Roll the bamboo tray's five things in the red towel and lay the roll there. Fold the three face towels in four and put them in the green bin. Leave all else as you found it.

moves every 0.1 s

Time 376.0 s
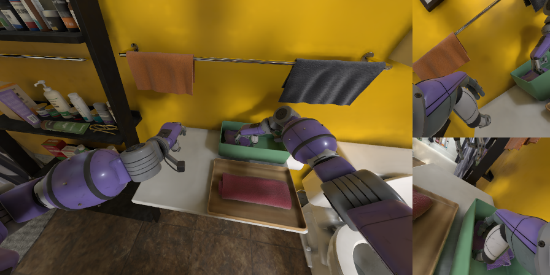C545 R545621359496600502411495546034t515522624i524571626m506572626r490540566e577570277 L476594341508587548486548414044t515483624i523424626m506424625r490460566e398572270 E509545

R497508499501498502500
R499507500
R500507500
R500506500
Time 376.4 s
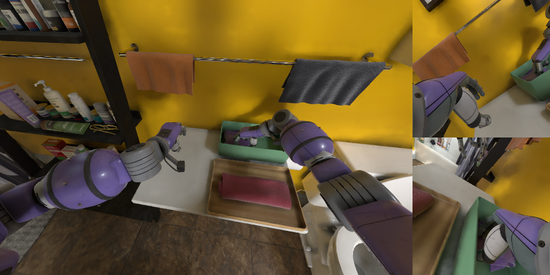C545 R545625359494600503411493544034t515522624i524571626m506572626r490540566e575571277 L476594341508587548486548414044t515483624i523424626m506424625r490460566e398572270 E509545

R499506500
R499506500
R499506500
R500506500
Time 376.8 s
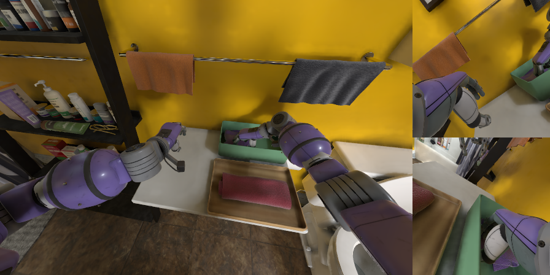C545 R544627359494600503411493544034t515522624i524571626m506572626r490540566e574572277 L476594341508587548486548414044t515483624i523424626m506424625r490460566e398572270 E509545

R500505500500499500500
R500503500
hold
R500501500
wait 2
Rt500504500i500497500m500497500
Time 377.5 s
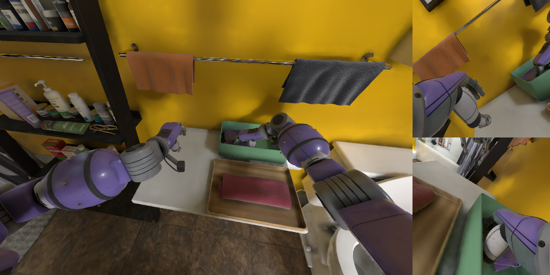C545 R544628359494600503410493544034t515522624i524571626m506571625r490540566e573571278 L476594341508587548486548414044t515483624i523424626m506424625r490460566e398572270 E509545

R500500500500500499500t500506500i500494500m500495500
R500500500499500498500m500495500
R500500500499500498500t500504500i500494500m500494500
R500500500499500498500t500504500i500494500m500494500
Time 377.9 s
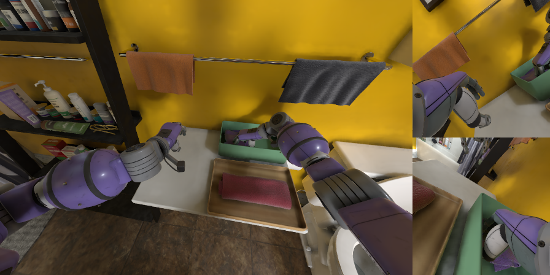C545 R544628359495600502410495544023t515528624i524565626m506567626r490540566e573571278 L476594341508587548486548414044t515483624i523424626m506424625r490460566e398572270 E509545

Rt500504500i500494500m500494500
Rt500504500i500494500m500494499
Rt500504500i500494500m500493499
Rt500504500i500494499m500494499
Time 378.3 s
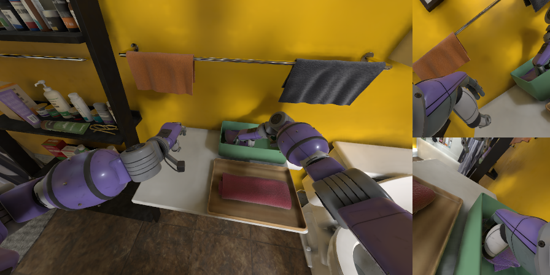C545 R544628359497600502410496544011t515533624i524557626m507560625r490540566e573571278 L476594341508587548486548414044t515483624i523424626m506424625r490460566e398572270 E509545

Rt500504500i500493500m500495500
Rt500504500i500494500m500495500
Rt499504500i500494499m500495500
Rt499505500i500495498m500494500
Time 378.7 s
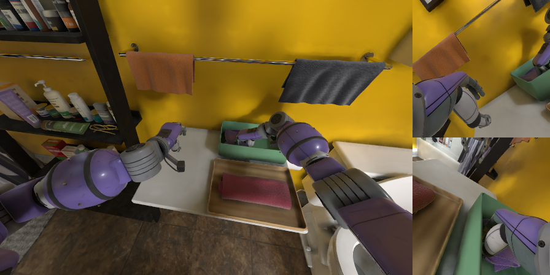C545 R544628359497600502410496544000t515537624i524550626m507554626r490540566e573571278 L476594341508587548486548414044t515483624i523424626m506424625r490460566e398572270 E509545

Rt500505500m500494500
Rt500506500m500494500
Rt500507500m499495499
Rt500507499
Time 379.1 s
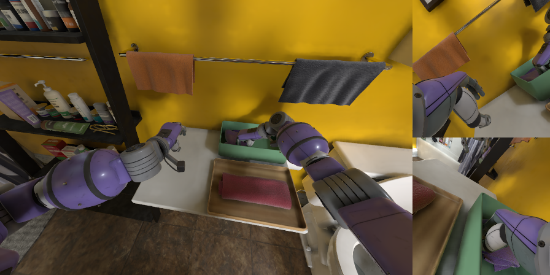C545 R544628359497600502410496544000t514541626i525549625m507549626r490540566e573571278 L476594341508587548486548414044t515483624i523424626m506424625r490460566e398572270 E509545

Rt501505498i499499500m499496498
Rt501513496i498495499m499493497r500500498
Rt502518494i497492497m499491495r500500497
Rt501519494i497492497m499490495
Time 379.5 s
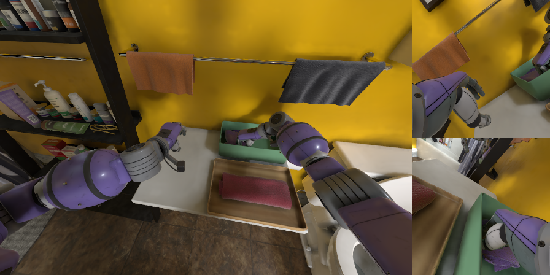C545 R544628359497600502410496544000t515542625i524547625m506549626r490540564e573571278 L476594341508587548486548414044t515483624i523424626m506424625r490460566e398572270 E509545

Rr500500497
Ri497493497r500500497
R500499500t502518493
R500498501500501500500r500500497
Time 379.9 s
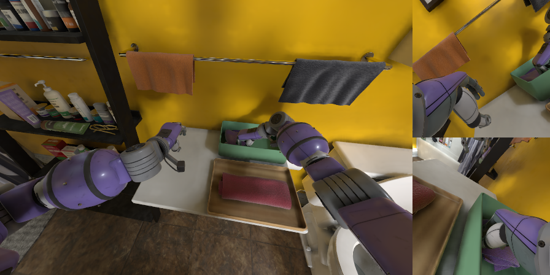C545 R544628359497600502410496544000t515544625i525548625m506548626r490540561e573571278 L476594341508587548486548414044t515483624i523424626m506424625r490460566e398572270 E509545

R500495501
R500493501500501501500r500501497
R500492501500502501500t501517494
R500491501501502501500r500501498
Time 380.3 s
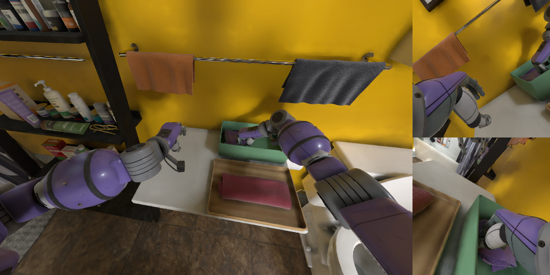C545 R544626359496600502411496545000t515544625i525548625m506548626r490541558e574571278 L476594341508587548486548414044t515483624i523424626m506424625r490460566e398572270 E509545

R500491501501502501500r500501499
R500491501r500501499
R500492501500501501500t500499499i499502500m500502499r500500502
R500492502501501501500r500499505
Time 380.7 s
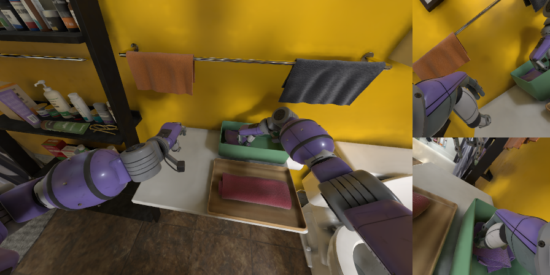C545 R544622359495600503412494547000t515544625i525548625m506548626r490542556e576571277 L476594341508587548486548414044t515483624i523424626m506424625r490460566e398572270 E509545

R500494501500501501500m500502499r500499506
R500496501t500503498i500499499m500500499r500499505
R500498500500501500500t500505498i499498499m500498499
Rt500506498i499497499r500500499
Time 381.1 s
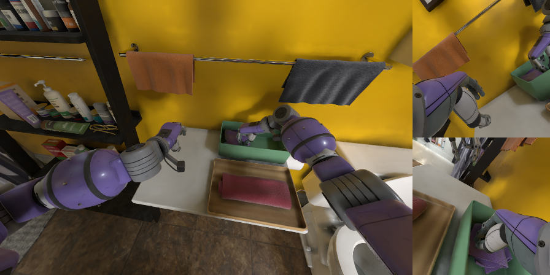C545 R544620360494600503413493548000t515543624i524551625m506550625r490541563e576570277 L476594341508587548486548414044t515483624i523424626m506424625r490460566e398572270 E509545

Rt500505499
Rt501504499i500498500
Rm500499500
R500500500500499500500t501498499i500503500m500504500r500500501
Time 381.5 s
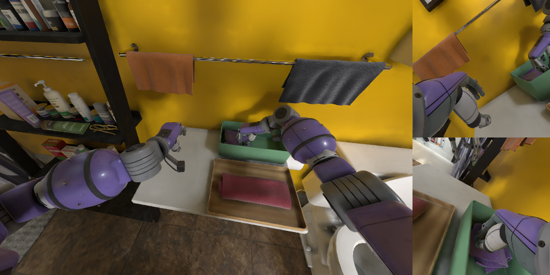C545 R544620360494600503413493549000t515543624i524551626m506550625r490541561e576571276 L476594341508587548486548414044t515483624i523424626m506424625r490460566e398572270 E509545

R499501500500498500500t500487500i501513501m500513501r500500503
R497501501500497500500t500482500i500519500m500516501r500499504
R496501500500496500500t500482500i500517500m500517500
R496502500500495500500t499490500i499509499m500510499r500500502
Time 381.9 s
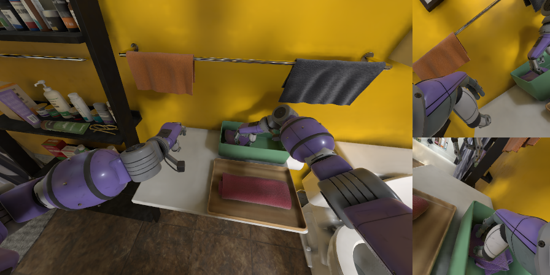C545 R543620360494600503412493546020t516530624i525565626m506564626r490540565e575570278 L476594341508587548486548414044t515483624i523424626m506424625r490460566e398572270 E509545

R495503500500495500500
R495502500500495499500
R496502500499494499500t500499500
R496502500499494499500
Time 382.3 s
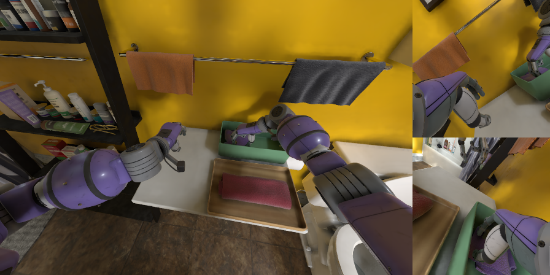C545 R541621360494600502408494538034t515523624i524571625m506571625r490540566e572568280 L476594341508587548486548414044t515483624i523424626m506424625r490460566e398572270 E509545

R495502500500495500500
R496502500500496500500
R497503500500497500500
R498505500500498499500
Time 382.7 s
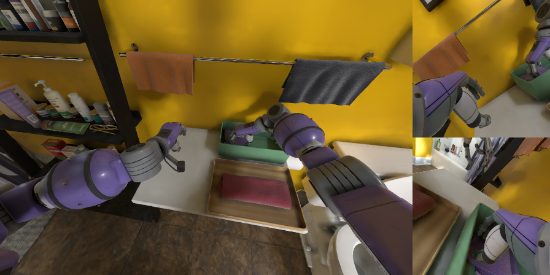C545 R540622360494600502406494532034t515522624i524571625m506571625r490540566e569566282 L476594341508587548486548414044t515483624i523424626m506424625r490460566e398572270 E509545

R499506500
R500505500
R500505500
R500506500
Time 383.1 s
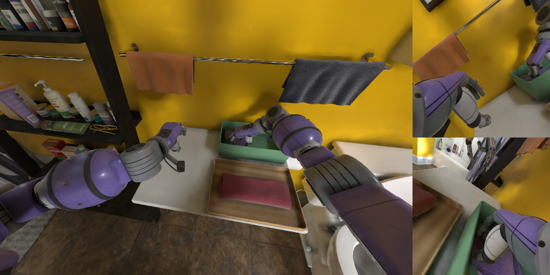C545 R540624360495600502405495531034t515522624i524571625m506571625r490540566e568566283 L476594341508587548486548414044t515483624i523424626m506424625r490460566e398572270 E509545

R500506501
R500506501
R499506500
R499505500
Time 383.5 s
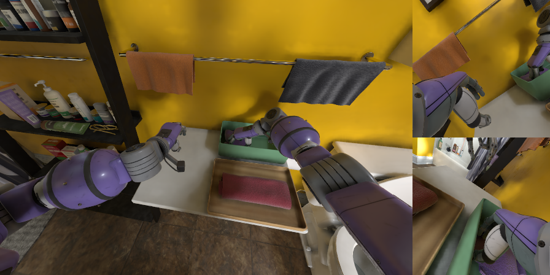C545 R539627360495600502405495532034t515522624i524571625m506571625r490540566e566565284 L476594341508587548486548414044t515483624i523424626m506424625r490460566e398572270 E509545

R500505500
R500504500
R500503500
hold
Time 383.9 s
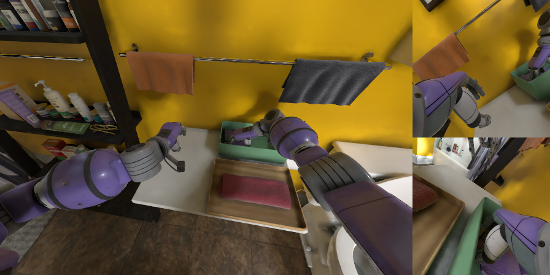C545 R539628360495600502405495531034t515522624i524571625m506571625r490540566e565565284 L476594341508587548486548414044t515483624i523424626m506424625r490460566e398572270 E509545

hold
Rt500502500i500498500m500498500
Rt500504500i500496500m500496500
R500502500499500499500i500496500
R501502500499500498500t500505500i500495500m500496500
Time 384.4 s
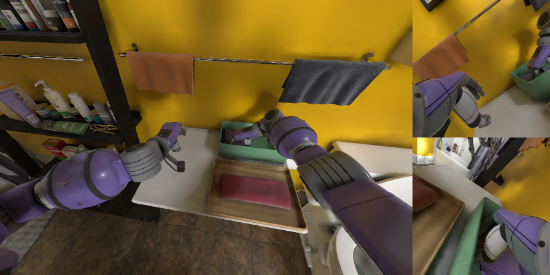C545 R539628360496600501405495531029t515524624i524567625m506569625r490540566e564565284 L476594341508587548486548414044t515483624i523424626m506424625r490460566e398572270 E509545

R501502499i500495500m500496500
R501502499t500504500i500495500m500495500
Rt500504500i500495500m500495500
Rt500504500i500495500m500495500
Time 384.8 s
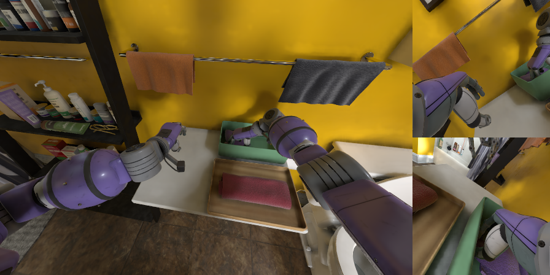C545 R539628360496600501405496531020t515528624i524561625m506566626r490540566e564565284 L476594341508587548486548414044t515483624i523424626m506424625r490460566e398572270 E509545

Rt500504500i500495500m500495500
Rt500505500i500495500m500494500
Rt500505500i500495500m500499499
Rt500505500i500494500
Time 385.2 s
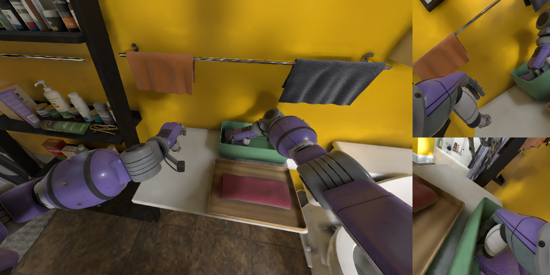C545 R539626360496600502405496531012t515533625i524555626m506565626r490540566e564562284 L476592340508587548486548414044t515483624i523424626m506424625r490460566e398570269 E509545

Rt500505500i500494500
Rt500506500i499493499
Rt500506499i499493498m499500500
Rt500508499
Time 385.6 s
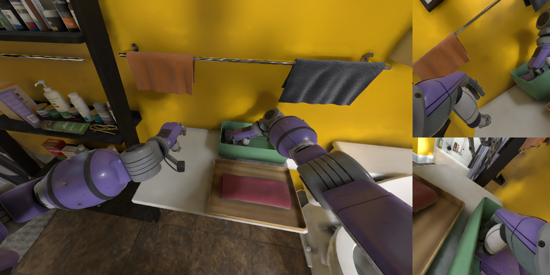C545 R539628360497600501405496531007t515536625i524550626m506566625r490540566e564565284 L476594341508587548486548414044t515483624i523424626m506424625r490460566e398572270 E509545

Rt500506499i499497499
Rt500508498i499497499m500497499r500500499
Rt501512496i498495498m500494499r500500497
Rt501513495i498494497m500493498
Rt501512496i498494498r500500497
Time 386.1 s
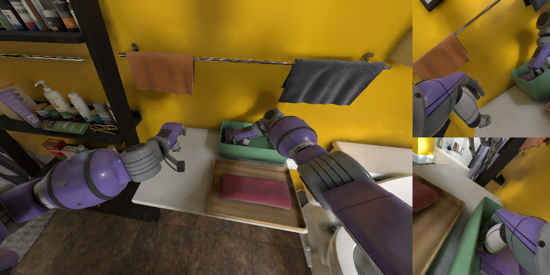C545 R539628360497600501405496531000t515541624i523546624m506562624r490540564e564565284 L476594341508587548486548414044t515483624i523424626m506424625r490460566e398572270 E509545

Rr500500497
hold
Rr500500497
hold
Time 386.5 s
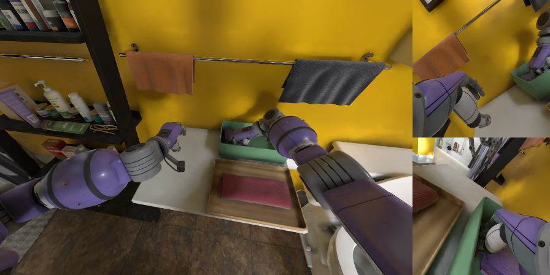C545 R539628360497600501405496531000t514544623i524547625m506561624r490541560e564565284 L476594341508587548486548414044t515483624i523424626m506424625r490460566e398572270 E509545

Rr500501497
Rt502509497i498494498m500497499
Rt503513495i497492497m500495498r500501498
Rt503513495r500501498
R500501500t503513495
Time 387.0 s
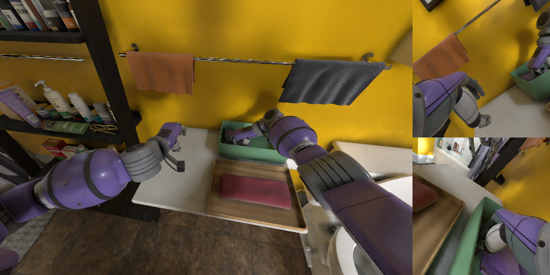C545 R539628360497600501405496531000t513545623i524546624m506561624r490542557e564565284 L476594341508587548486548414044t515483624i523424626m506424625r490460566e398572270 E509545

R500500500i497493497r500501499
Rm500494498
R501500500
R501499500
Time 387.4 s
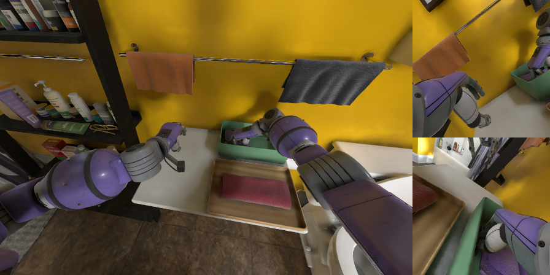C545 R539628360497600501405497531000t513546623i524546624m506561624r490543556e564564284 L476594341508587548486548414044t515483624i523424626m506424625r490460566e398572270 E509545

R501498501
R500496501500502500500
R500493501500504501500
R501491501500505501500
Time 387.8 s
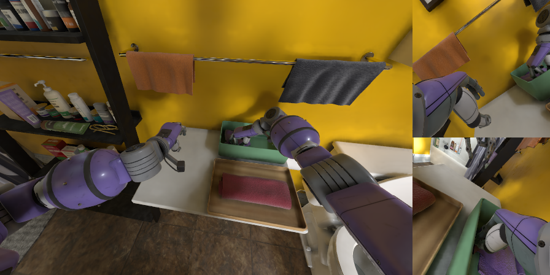C545 R540626360496600501406496535000t513545623i524546624m506561624r490543556e566566283 L476594341508587548486548414044t515483624i523424626m506424625r490460566e398572270 E509545

R500489501501506501500
R500490501501506501500e515505493
R500489501500506501500e513503494
R501488502500506501500
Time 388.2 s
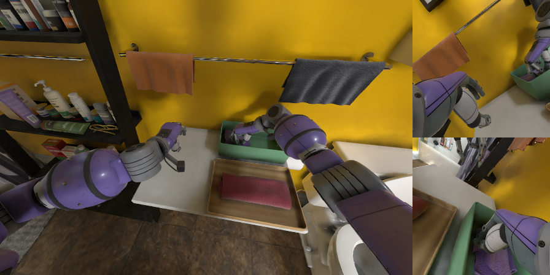C545 R539621361495600502410495543000t513545623i524545624m506561624r490543556e572568280 L476594341508587548486548414044t515483624i523424626m506424625r490460566e398572270 E509545

R501489501500506501500
R500490501501506501500
R500491501501505501500
R500493501500504501500
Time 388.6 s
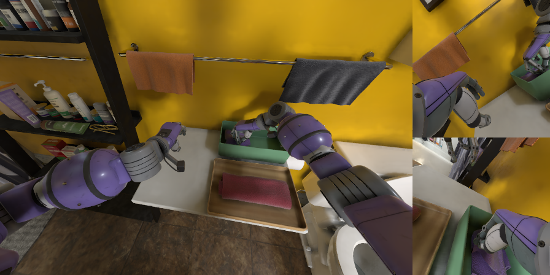C545 R540617362494600504414493550000t513545623i524545624m506561624r490543556e575569278 L476594341508587548486548414044t515483624i523424626m506424625r490460566e398572270 E509545

R500495501500503501500
R500498500
hold
hold
R501498500t504514494i497493497m500494498
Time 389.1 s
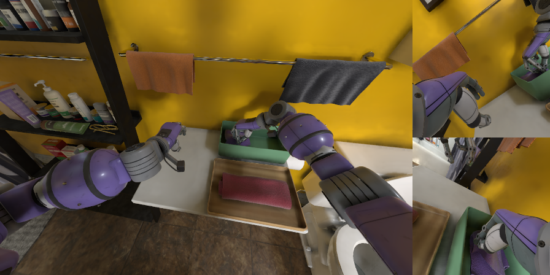C545 R540616362494600504415493552000t513545623i524545624m506561624r490543556e576569278 L476594341508587548486548414044t515483624i523424626m506424625r490460566e398572270 E509545

R500496501500501500500t504515493m500493497
R500493501500503500500t504516493
R500491501501504501500
R500488502501505501500
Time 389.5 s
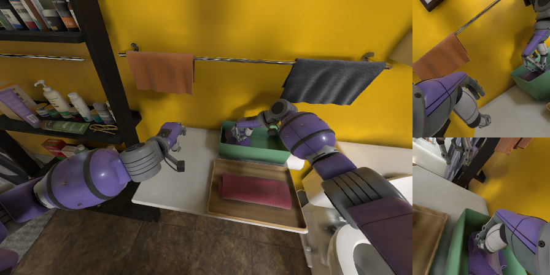C545 R540613362493600504417492555000t513546623i524545624m506561624r490543556e577569277 L476594341508587548486548414044t515483624i523424626m506424625r490460566e398572270 E509545

R500486502501505502500
R500484502501506502500
R501485502501506501500
R500484502501506501500
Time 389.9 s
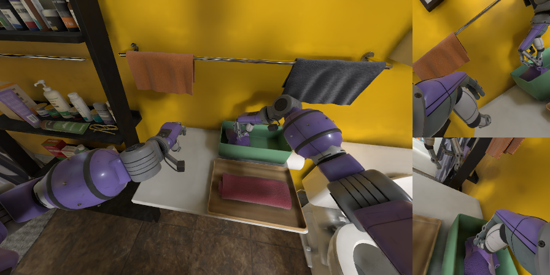C545 R540608363492599506421490560000t513546623i524545624m506561624r490543556e579569276 L476594341508587548486548414044t515483624i523424626m506424625r490460566e398572270 E509545

R499484502501506502500
R500484502501506502500
R500483501501506502500
R500482501501507503500
